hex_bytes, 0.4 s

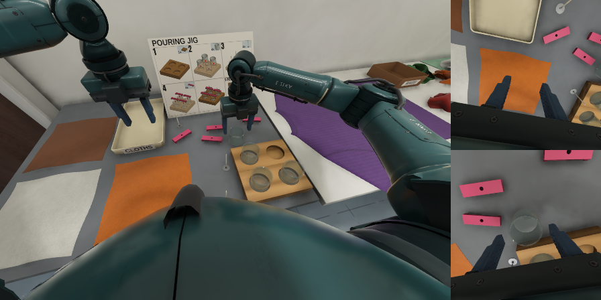R 42 375 396, 0 100 0, 98 0 21, 78. L -226 260 311, 0 100 0, 98 0 20, 51. Base. Head -12 52. Camera 447, 0 78 62, 100 0 0

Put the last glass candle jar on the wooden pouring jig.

80D7FE8C7800800800512800800800800800800888800800800800800
